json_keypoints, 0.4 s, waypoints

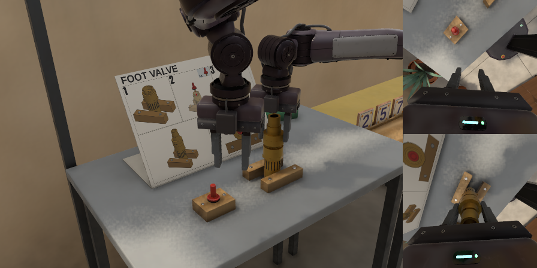R 401 -70 123, 0 0 -100, -99 -13 0, 50. L 383 191 189, 0 0 -100, -96 -27 0, 40. Base. Camera 92 746 552, 48 -76 -44, -86 -52 -5
{"right": {"points": [401.1, -70.9, 243.0, 435.8, -65.9, 123.0, 366.3, -75.0, 122.9]}, "left": {"points": [382.4, 190.8, 308.7, 353.4, 182.9, 188.7, 411.6, 199.1, 188.8]}, "base": [0.0, 0.0, 0.000]}

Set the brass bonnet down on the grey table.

{"right": {"points": [401.3, -70.5, 243.7, 414.8, -43.8, 123.7, 386.6, -96.8, 123.8]}, "left": {"points": [382.0, 190.9, 308.8, 353.0, 182.9, 188.8, 411.2, 199.1, 188.9]}}
